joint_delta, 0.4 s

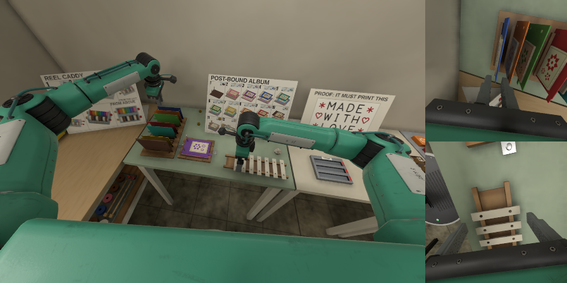R joints 71 33 -84 114 -108 92 -3, 491 -93 850, 1 0 -100, 99 -13 1, 110. L joints 86 39 -85 73 74 -85 121, 760 324 946, 20 11 -97, -98 5 -20, 18. Torso joints 605. Camera 133 5 1391, 64 4 -77, 6 -100 0

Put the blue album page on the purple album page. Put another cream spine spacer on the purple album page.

R482486487478481484495500 L477487481474493538501500
